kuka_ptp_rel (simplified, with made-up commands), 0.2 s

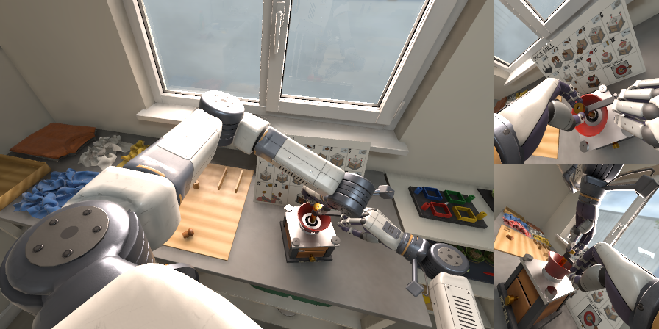R joints 32 7 -28 64 102 -69 -87, 551 65 183, 0 72 -70, 0 70 72, 2, tips 15 38 124, 21 55 126, 4 55 126, -12 56 122, -27 58 109. L joints 84 30 -105 107 50 -98 129, 532 150 217, 0 0 -100, -67 -74 0, 17, tips 15 -32 124, 24 -64 125, 6 -63 125, -10 -40 63, -21 -39 57. Torso joints 888. Base. Camera 111 55 754, 53 49 -69, 68 -74 0

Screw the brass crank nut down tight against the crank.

R: PTP_REL {A1 0.14, A2 -0.03, A3 0.10, A4 -0.45, A5 0.15, A6 -0.19, A7 -0.26}
R: GRIP(2.2)
L: PTP_REL {A1 2.75, A2 6.40, A3 -4.17, A4 5.07, A5 -6.69, A6 15.50, A7 -17.93}
L: GRIP(1.7)
L: SET_thumb({thumb_x -1.3, thumb_y 4.2, thumb_z 2.8})
L: SET_middle({middle_x 0.0, middle_y -1.4, middle_z 1.0})
L: SET_ring({ring_x 0.0, ring_y 0.0, ring_z -2.7})
L: SET_little({little_x 0.4, little_y -1.2, little_z -1.2})
